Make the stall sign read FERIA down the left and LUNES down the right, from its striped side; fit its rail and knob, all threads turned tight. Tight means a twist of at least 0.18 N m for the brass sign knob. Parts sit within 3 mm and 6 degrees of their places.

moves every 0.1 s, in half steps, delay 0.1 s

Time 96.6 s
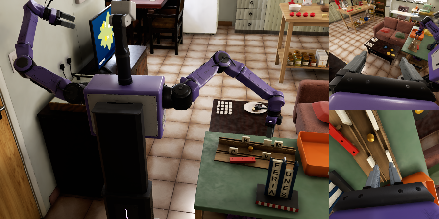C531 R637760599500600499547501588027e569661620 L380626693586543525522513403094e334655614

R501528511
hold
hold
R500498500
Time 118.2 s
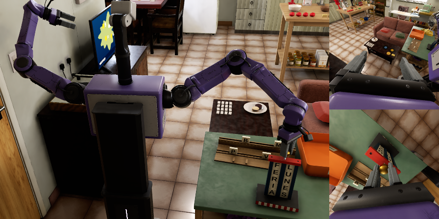C531 R625722514500600500417500444025e581645582 L380626693586543525522513403094e333655614

hold
R500502500500490500505
R499504502500480500500
R499506502500480500500
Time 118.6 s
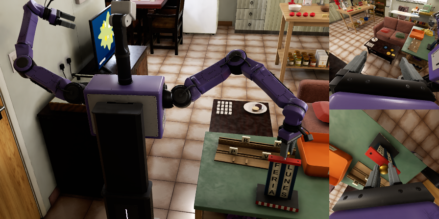C531 R625722514500600500420500440025e581644582 L380626693586543525522513403094e333655614

R499510502500488500500
R500512500
R500514500
hold
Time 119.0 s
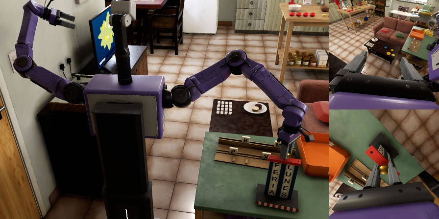C531 R625724514500600500424500435026e581645582 L380626693587543525522513403094e333655614

R500504500
hold
hold
R500504500500542500490
R500504500500586500500
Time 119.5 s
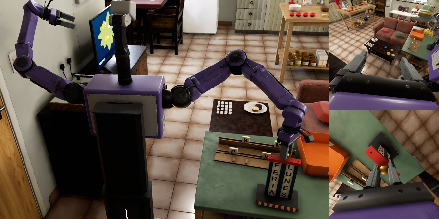C531 R625724514500600500423500436025e582645582 L380626693587543525522513403094e333655614

R500504500500618500500e503508503
R500504500500624500500
R501504498500624500500
R501504498500624500500e506508502
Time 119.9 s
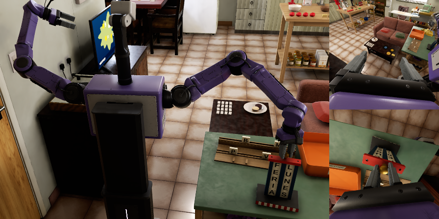C531 R625724514500600500400500501025e582646583 L380626693587543525522513403094e334655614

R501504498500624500500
R500504500500624500500
R500502500500624500500e501506502
R500502500500626500500
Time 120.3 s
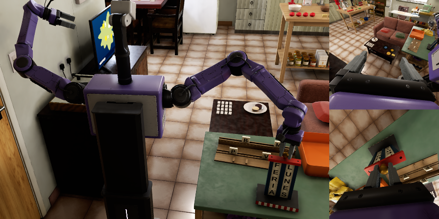C531 R625724514500600500430500571025e582647583 L380626693587543525522513403094e333655614

R500502500500626500500
R500502500500624500500e504506501
R498502499500624500500
R498502499500624500500
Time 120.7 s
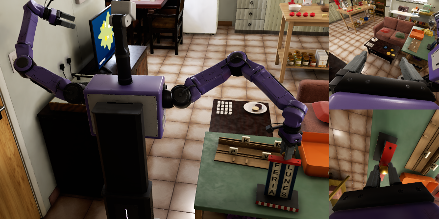C531 R625724514500600500501500600025e583648583 L380626693587543525522513403094e333655614

R498502499500624500500e502504501
R498502499500624500500
R500502500500624500500
R500502500500622500500e502504501
